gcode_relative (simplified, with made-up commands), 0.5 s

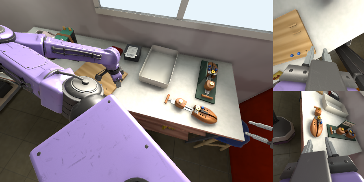R 571 -236 135, -9 83 -56, 72 44 54, 45. L 253 402 122, 0 0 -100, -24 -97 0, 31. Base. Head 48 61. Camera 94 49 701, 32 36 -88, 75 -66 0

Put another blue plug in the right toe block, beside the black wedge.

T2 G91 G1 X-54.1 Y87.8 Z-27.8 A0.1 B0.3 C11.4 S30.5
